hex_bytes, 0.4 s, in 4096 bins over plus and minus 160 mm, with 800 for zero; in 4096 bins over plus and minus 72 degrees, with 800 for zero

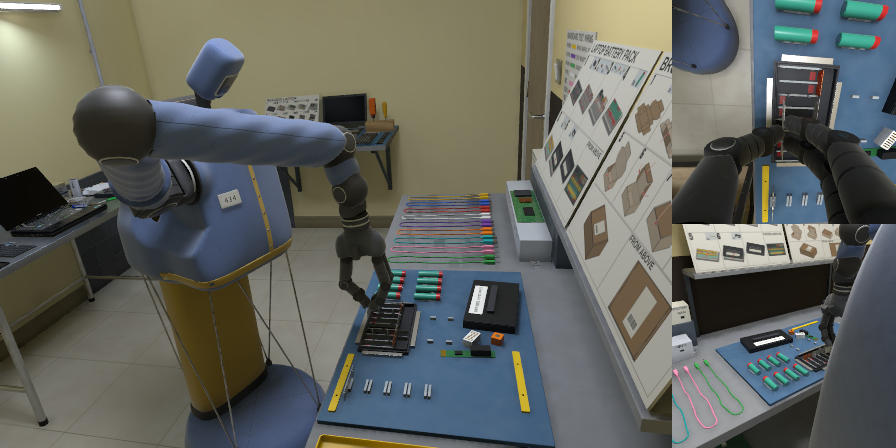R 19 567 968, 8 100 -4, 96 -9 -25, 0, tips 0 -11 176, 15 8 178, -15 9 177. Base. Camera 1454, -4 36 93, 99 10 0

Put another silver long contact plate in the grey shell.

9F279B921800800800FFF800800800800800800800800800800800800
